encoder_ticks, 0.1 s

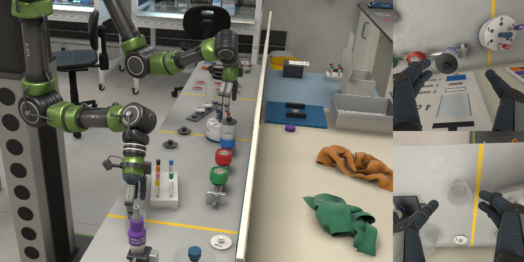R joints 15 -10 113 -37 -88 -113, 387 -374 917, 0 0 -100, -7 100 0, 73, tips 0 -46 146, 12 45 147, -12 44 147. L joints -17 23 93 -43 -112 -103, 582 142 1036, 0 -1 -100, 21 98 -1, 99, tips 0 59 146, 12 -57 147, -12 -57 147. Torso joints 737. Base. Camera 707 -1334 1622, -14 89 -43, 98 18 3
2224,1930,3333,1625,1052,762,73,0,-46,146,12,45,147,-12,44,147,1857,2307,3102,1557,775,873,99,0,59,146,12,-57,147,-12,-57,147,737,0,0,2048

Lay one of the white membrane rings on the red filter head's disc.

2224,1929,3334,1625,1052,762,74,0,-46,146,12,45,147,-12,45,147,1946,2272,3145,1556,774,860,93,0,56,146,12,-53,146,-12,-52,146,737,0,0,2048
